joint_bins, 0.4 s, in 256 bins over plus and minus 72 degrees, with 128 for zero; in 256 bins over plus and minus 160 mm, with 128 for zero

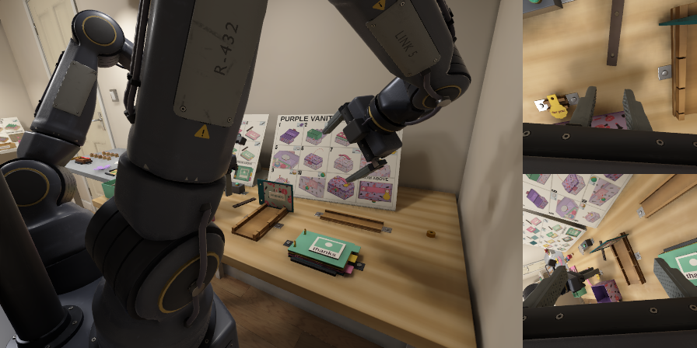R joints 6 11 -23 102 41 65 -20, 459 -276 223, 39 66 -64, -32 -56 -77, 110. L joints -26 39 -10 99 -17 50 12, 462 85 70, 0 0 -100, -30 -95 0, 34. Torso joints 465. Base. Camera -58 -430 369, 77 54 -33, 55 -83 -7

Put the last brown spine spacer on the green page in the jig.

128 128 128 128 128 128 128 255 129 128 129 127 127 129 125 78 128 128 128 128
